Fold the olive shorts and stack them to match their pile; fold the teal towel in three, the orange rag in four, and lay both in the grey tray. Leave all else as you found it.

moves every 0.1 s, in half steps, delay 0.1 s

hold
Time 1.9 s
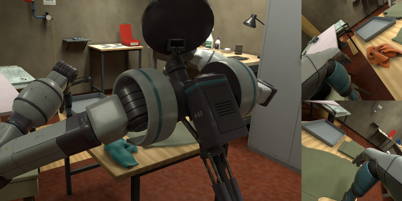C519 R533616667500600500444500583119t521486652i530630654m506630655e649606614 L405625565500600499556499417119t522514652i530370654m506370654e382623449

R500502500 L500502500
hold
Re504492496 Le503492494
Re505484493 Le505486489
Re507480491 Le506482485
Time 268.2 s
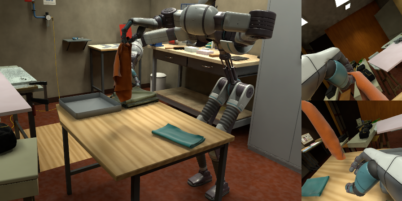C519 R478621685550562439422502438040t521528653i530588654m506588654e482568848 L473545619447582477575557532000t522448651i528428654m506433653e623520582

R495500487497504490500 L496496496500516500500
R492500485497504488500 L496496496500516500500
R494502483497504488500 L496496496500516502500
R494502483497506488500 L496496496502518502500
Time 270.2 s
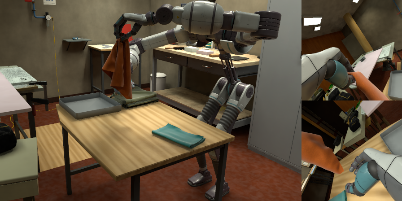C519 R471620664558522422420534451040t521528653i530588654m506588654e477580831 L466540616446582517579557476000t523448651i528428654m506433653e627521581

R492502479496506484500 L492496497500522502500
R492502479496506484500 L491496495500522500500
R494502479497506486500 L492496497500522500500
R494502481495506487500 L492496497502520500500
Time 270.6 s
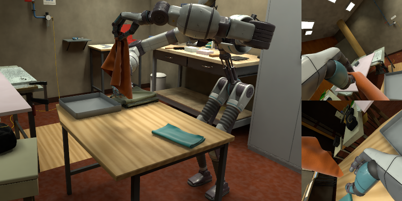C519 R469620659556513418422542453040t521528653i530588654m506588654e477583827 L465538616449582526573557463000t523448651i528428654m506433653e621531581

R494500481495506487500 L492496497502518500500
R494500481497506486500 L491496495500518498500e469508507
R494502481497506486500 L492496497500518498500
R494502483497506488500 L492496497500518500500
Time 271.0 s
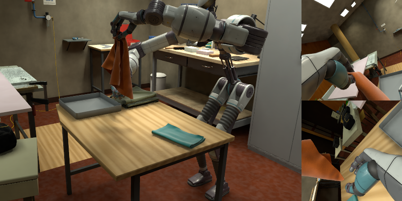C519 R468620655554505416425548454040t521528653i530588654m506588654e477587824 L464538615453582533567558453000t523448651i528428654m506433653e614536582

R494504485497506488500 L494500497500518500500
R494500483497506488500 L494496497500516500500
R494500485497504490500 L494496499500514498500
R497500486497504490500 L494496499500514498500
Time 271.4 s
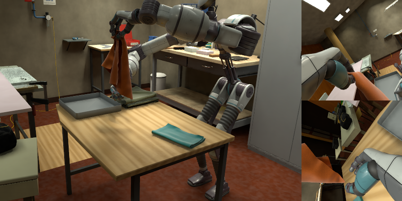C519 R467620651551498414428553456040t521528653i530588654m506588654e478591820 L462537615457582539560558445000t523448651i528428654m506433653e606538584

R497500486497504490500 L494496499500514500500
R497502488497504490500 L494496499500512500500
R495502490497504492500 L496496498500510500500
R497502494
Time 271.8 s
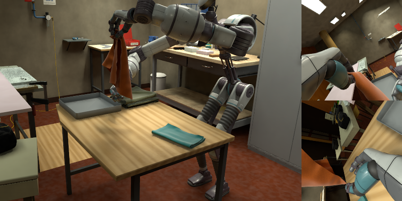C519 R466620648548492413430557457040t521528653i530588654m506588654e479594818 L461536615461582543554558439000t523448651i528429654m506433653e600538586

L500500500500502498500
hold
hold
hold
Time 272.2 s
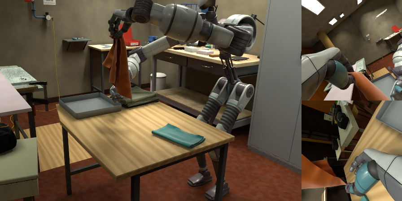C519 R466620647547491412431558457040t521528653i530588654m506588654e480595817 L461535615463582544553557438000t523448651i528429654m506433653e598538587

hold
hold
hold
hold
